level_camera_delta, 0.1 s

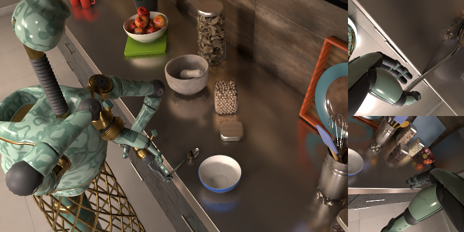R -169 735 617, 0 100 0, 97 0 -26, 81, tips 13 -10 103, 18 89 104, 3 90 105. L -146 1098 830, 66 0 -76, -9 -99 -8, 26, tips 13 -20 105, 18 -58 106, 3 -59 105. Camera 1092, -8 69 72, 99 11 0

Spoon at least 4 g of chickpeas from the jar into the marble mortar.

R500500500 L500500500500500500494t500495500i500505500m500504500
